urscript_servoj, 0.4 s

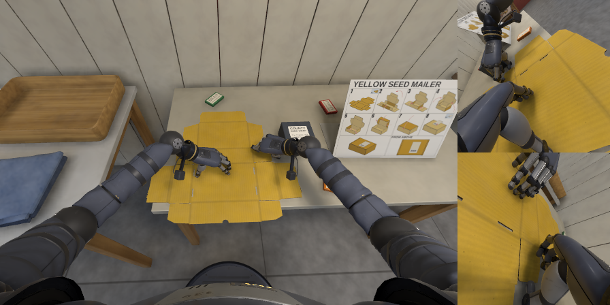R joints 26 26 -37 74 65 -42 -68, 595 -149 2, 37 0 -93, 33 93 13, 30, tips 14 15 107, 16 77 107, 6 43 74, -10 40 66, -22 39 59. L joints 31 24 -46 81 68 -63 -55, 495 61 15, 2 -3 -100, -12 99 -3, 96, tips 15 12 123, 21 -106 124, 4 -105 125, -13 -107 122, -28 -104 102. Torso joints 765. Base. Head 0 55. Camera 117 0 686, 58 0 -82, 0 -100 0
servoj([0.4605, 0.4616, -0.6408, 1.2851, 1.1393, -0.7298, -1.1792]) # right
rq_move(174) # right
set_thumb([0.014, 0.015, 0.107]) # right
set_index([0.016, 0.077, 0.107]) # right
set_middle([0.006, 0.043, 0.074]) # right
set_ring([-0.010, 0.040, 0.066]) # right
set_little([-0.022, 0.039, 0.059]) # right
servoj([0.5363, 0.4168, -0.8082, 1.4115, 1.1888, -1.0978, -0.9604]) # left
rq_move(0) # left
set_thumb([0.015, 0.012, 0.123]) # left
set_index([0.021, -0.106, 0.124]) # left
set_middle([0.004, -0.105, 0.125]) # left
set_ring([-0.013, -0.107, 0.122]) # left
set_little([-0.028, -0.104, 0.102]) # left
set_torso([0.765])
set_base([0.000, 0.000, 0.0000])
set_head([0.0016, 0.9584])

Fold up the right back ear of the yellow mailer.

servoj([0.4233, 0.4494, -0.5811, 1.2422, 1.3533, -0.6884, -1.3721]) # right
rq_move(179) # right
set_thumb([0.018, 0.017, 0.106]) # right
set_index([0.016, 0.078, 0.107]) # right
set_middle([0.006, 0.044, 0.074]) # right
set_ring([-0.010, 0.040, 0.067]) # right
set_little([-0.021, 0.039, 0.060]) # right
servoj([0.5448, 0.3973, -0.8275, 1.3669, 1.1671, -1.1026, -0.9559]) # left
set_thumb([0.017, 0.009, 0.124]) # left
set_middle([0.001, -0.114, 0.125]) # left
set_torso([0.764])
set_base([0.000, 0.000, 0.0003])
